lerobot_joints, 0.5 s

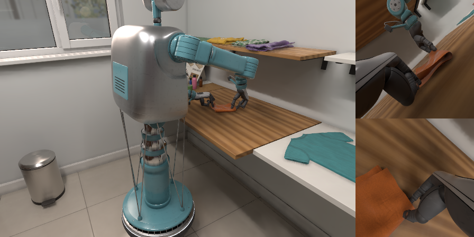R joints 78 20 -95 67 68 -69 72, 535 -116 800, -44 16 -88, 84 -29 -47, 15, tips 13 16 124, 17 48 125, 6 44 74. L joints 58 32 -109 101 135 54 -68, 465 25 792, 52 -30 -80, -69 40 -60, 0, tips 21 -44 81, 17 -48 124, 6 -44 74. Torso joints 312. Base. Camera -500 -982 1328, 51 75 -41, 82 -57 -2
{"right_j1.pos": 77.6, "right_j2.pos": 19.8, "right_j3.pos": -95.1, "right_j4.pos": 67.4, "right_j5.pos": 68.2, "right_j6.pos": -69.3, "right_j7.pos": 72.2, "right_grip.pos": 15, "right_thumb_x.pos": 13.3, "right_thumb_y.pos": 16.1, "right_thumb_z.pos": 123.9, "right_index_x.pos": 17.1, "right_index_y.pos": 48.0, "right_index_z.pos": 124.6, "right_middle_x.pos": 6.3, "right_middle_y.pos": 43.8, "right_middle_z.pos": 74.1, "left_j1.pos": 57.5, "left_j2.pos": 31.5, "left_j3.pos": -109.3, "left_j4.pos": 100.8, "left_j5.pos": 134.7, "left_j6.pos": 53.7, "left_j7.pos": -67.6, "left_grip.pos": 0, "left_thumb_x.pos": 20.8, "left_thumb_y.pos": -43.9, "left_thumb_z.pos": 80.5, "left_index_x.pos": 17.2, "left_index_y.pos": -47.6, "left_index_z.pos": 124.4, "left_middle_x.pos": 6.4, "left_middle_y.pos": -43.9, "left_middle_z.pos": 74.3, "t1.pos": 312.0, "forward.pos": 0.0, "left.pos": 0.0, "turn_left.pos": 0.0}

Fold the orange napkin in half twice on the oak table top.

{"right_j1.pos": 78.0, "right_j2.pos": 17.8, "right_j3.pos": -93.9, "right_j4.pos": 61.4, "right_j5.pos": 69.6, "right_j6.pos": -69.2, "right_j7.pos": 67.8, "right_grip.pos": 15, "right_thumb_x.pos": 13.2, "right_thumb_y.pos": 15.9, "right_thumb_z.pos": 123.9, "right_index_x.pos": 17.0, "right_index_y.pos": 47.7, "right_index_z.pos": 124.8, "right_middle_x.pos": 6.4, "right_middle_y.pos": 43.8, "right_middle_z.pos": 74.0, "left_j1.pos": 57.5, "left_j2.pos": 31.5, "left_j3.pos": -109.3, "left_j4.pos": 100.6, "left_j5.pos": 134.7, "left_j6.pos": 53.6, "left_j7.pos": -67.5, "left_grip.pos": 0, "left_thumb_x.pos": 21.1, "left_thumb_y.pos": -43.9, "left_thumb_z.pos": 80.7, "left_index_x.pos": 18.2, "left_index_y.pos": -44.1, "left_index_z.pos": 122.4, "left_middle_x.pos": 6.3, "left_middle_y.pos": -43.6, "left_middle_z.pos": 74.5, "t1.pos": 311.9, "forward.pos": 0.0, "left.pos": 0.0, "turn_left.pos": 0.0}
